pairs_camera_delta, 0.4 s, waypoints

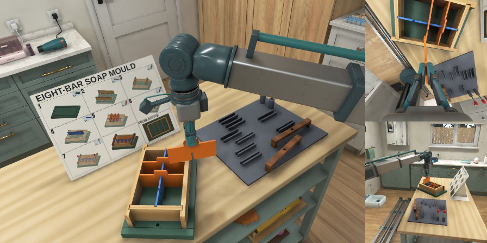R 21 45 657, 11 77 63, -14 -61 78, 3. Base. Camera 657, -10 -77 -63

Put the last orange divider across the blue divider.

position x=-87 y=+52 z=-16 rotation rx=+1.6 ry=+8.7 rz=+7.5 grip=-3 | base forward=+0 left=+0 turn_left=+0.0
